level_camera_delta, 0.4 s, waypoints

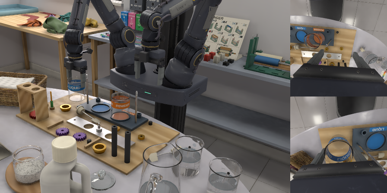R -309 549 1367, 0 100 0, 81 0 -59, 82. L 32 413 1103, 0 100 0, 81 0 -59, 97. Base. Camera 1385, 2 41 91, 100 -5 0

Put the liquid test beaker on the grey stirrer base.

R580450520500500500490 L500500500500499500500 B500500500
